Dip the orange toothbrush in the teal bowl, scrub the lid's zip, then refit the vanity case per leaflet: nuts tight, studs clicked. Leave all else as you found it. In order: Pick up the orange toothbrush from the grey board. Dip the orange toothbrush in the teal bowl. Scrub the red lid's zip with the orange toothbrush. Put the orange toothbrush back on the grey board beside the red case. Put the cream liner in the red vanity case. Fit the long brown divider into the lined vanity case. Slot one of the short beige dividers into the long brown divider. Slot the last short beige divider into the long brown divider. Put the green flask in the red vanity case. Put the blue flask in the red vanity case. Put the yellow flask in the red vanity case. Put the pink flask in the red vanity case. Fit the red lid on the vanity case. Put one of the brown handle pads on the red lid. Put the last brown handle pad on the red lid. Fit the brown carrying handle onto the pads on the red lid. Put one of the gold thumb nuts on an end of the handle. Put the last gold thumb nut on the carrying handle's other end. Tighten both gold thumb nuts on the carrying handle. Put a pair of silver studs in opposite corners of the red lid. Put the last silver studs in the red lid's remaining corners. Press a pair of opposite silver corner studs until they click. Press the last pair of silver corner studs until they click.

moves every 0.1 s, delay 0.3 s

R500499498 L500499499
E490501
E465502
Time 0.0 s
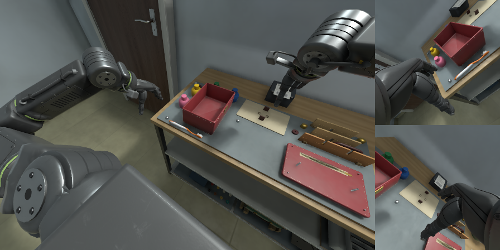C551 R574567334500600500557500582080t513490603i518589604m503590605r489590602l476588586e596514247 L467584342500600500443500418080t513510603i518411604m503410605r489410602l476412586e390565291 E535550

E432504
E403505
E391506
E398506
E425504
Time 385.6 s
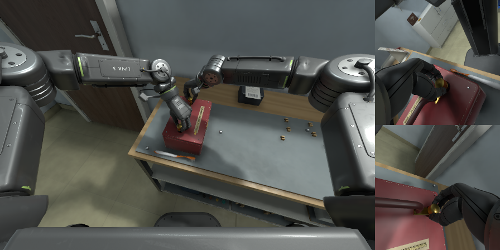C553 R505602364500600501434499575016t512525604i520554605m505553604r492533550l482533545e581542305 L494602326500600500425500566016t513474604i521445605m505446604r492466550l482466545e420537303 E500552

R500499498499493500500t500500499i500500499m500500499 L501498499500493500500t501500500i500499500m500499500
R500499498499473499500t500500499i500501499m500501499 L500499499500473500500t500501500i500498500
R500499498499454499500t500499500i500502500m500502500 L500499499500453500500t500501499i500498499m500498499
R500499499500439500500t500498500i500503500m500503500 L499499499501439500500t500502500i500498500m500497500
R500499498500437501500t502509498i499496499m500498500r500500505l500500505 L500499498501438500500t499499500i499504500m501502501r500500506l500501505
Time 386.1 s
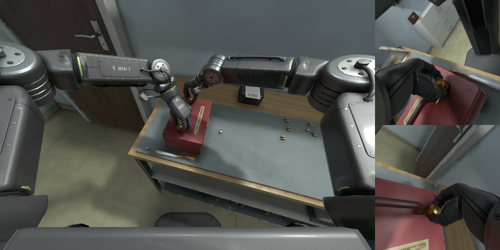C553 R505602364500600500431500572019t512522604i520555605m505554604r492534550l482533545e581542305 L494602326500600500422500562019t514477605i521444606m505446605r492466550l482466545e420536303 E500552

R499499498500454502500t504527490i498486496m500488496r499501503l500500503 L499498498500455499500t501484496i498508499m500506499r500500505l500501504
R500499498501475502500t506540479i497479492m499481491r499501500l500501500 L500498498500476498500t503467486i497517494m500514494r500499502l500500502
R500500498t506541476i497478491m499480490 Lt506458476i497522491m499518490r500500498l501499498
R500500498501502500500 L501499499500503500500t505464481i497519492m499513493
R500500499500525499500t505537479m501483492r500500498l501501498 L501500498500525500500t505467484i497518493m499512494r500500498
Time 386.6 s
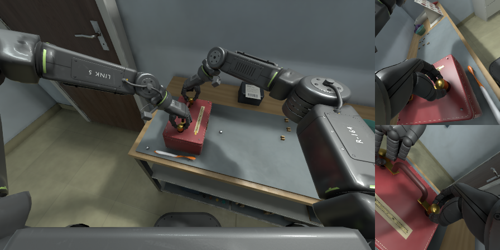C553 R505602364500600499400501506016t513525604i520555605m505553604r492534553l482533548e575555307 L494602326499600500400499492017t512476604i520444606m505447605r492466554l482467548e415522296 E500552

R500500498500547499500t504534482i499481493m499485492r500501498e524477493 L501499499500547500500t507473488i495514495m499510496r500500498l500500498e492532510
R500500498500561500500t503530486i500485495m498487494 L501499499500561500500t507478492i497511497m501507498r500500498e509551522
R500500497501562501500t502522492i500490497m498491496r500500498l500500499 L501499499500563499500t505486496i497508498m500504499
R500499498501545502500t500509498i499496499m500497499r500499500 L501499499499547499500t501494499i500504499m500502499r500499500l500500501
R499499498501523502500t500499500i499500500m501500500r500499501l500500501 L500498498499524499500t498500499i501501499m500500499r500500501
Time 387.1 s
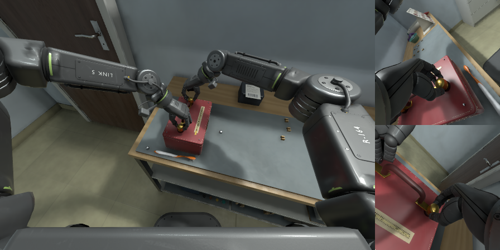C553 R505602365502600500406502534016t513525604i519554605m507553604r491535549l482535545e578553306 L494602326499600500402499520014t510473604i521445605m504448604r492466551l482466546e414526297 E500552

R499499499500491501500t501499500i499501500m501501500 L500498498500492500500t498500499i501500499m500498499
R500499499499464500500t501499500i499502500m501502500 L500499499500464501500t498501500i500499500m500498500
R500499499499444499500t501499500i499503500m501503500 L499499499500444501500t499501500i500498500m500497500
R500499499500435500500t500501499i500501500m499501500r500500504l500498504 L499499499500435500500t503501501i498500501m501498502r499500504l500501504
R499499498500446502500t501519494i500491498m498492497 L499498498501447499500t503497500i498502500m501498501
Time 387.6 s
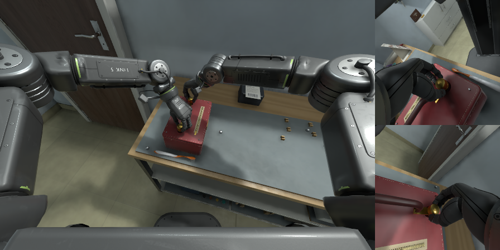C553 R505602364500600500426500568020t512522604i519556605m506554605r492534550l482535545e581542304 L494602326500600500418500557018t510476604i522443605m504447603r492466551l482467546e419537303 E500552

R499499497500467503500t504534485i499482494m498483493r500500501l501499501 L499497498501468498500t504480494i497511497m500507498r500500502l500500502
Rt506543475i498477491m498479490r500500498l501501498 L500498498t506465484i498518494m499515493r500499498l500499498
R500500498 Lt507463481i498518493m499516493r500500497l501500498
R500500498501515499500t506540477i498480492m498482491r500500498l500500498e510494497 L502500498500515500500t506467484m500511496l501500498
R500500498501539498500t507537480i498482493m496484492r500500498l500500498 L501500497500539500500t508475489i497515495m501505498r500500498l501499498
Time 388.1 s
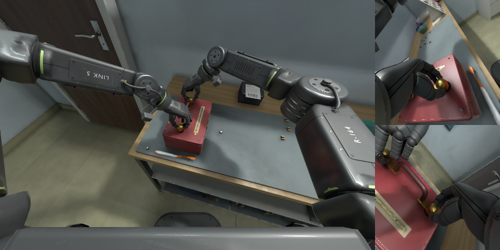C553 R505602364500600499400500504016t512525604i519555605m505553604r492534553l482533548e574555307 L494602326499600500400499490016t511475604i520445605m505448604r492466554l482467549e415521295 E500552

R500500498501556499500t506532484i498486495m496487494r500500498e526467491 L501499497500556500500t508483493i497512496m501498501r500500498l500500498
R500500498501562501500t506525490i499490497m498490496r500501498l500501498 L500499497499563500500t508488496i497509497m501495502r500500498l500500498
R499499498501553502500t504518494i500493498m501497499r500501498 L500499496499555499500t507494498i498508498m501493503r500500498l500500498
R498499498501534502500t503514496i499494499m501501501l500501498 L500499496499536499500t506497500i498507499m501492504r500499498
Rt502511497i499495499m500502501r500501499 Lt505498500i499507499l500499499
